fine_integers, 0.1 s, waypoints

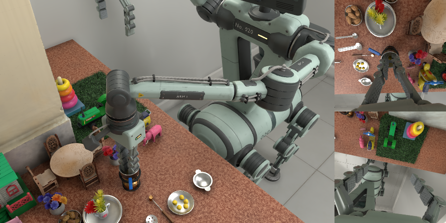R 528 -173 280, 0 0 -100, 0 -100 0, 116. L 707 103 77, 0 0 -100, 17 -98 0, 11. Camera 936 502 691, -48 -54 -69, -75 66 0
52797,-17256,27960,-31410,6,-16,11598,70701,10259,7713,-31266,-2732,-24,1097

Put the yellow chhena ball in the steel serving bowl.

52809,-17265,27944,-31415,7,-12,11598,70708,10271,7751,-31258,-2694,-75,800
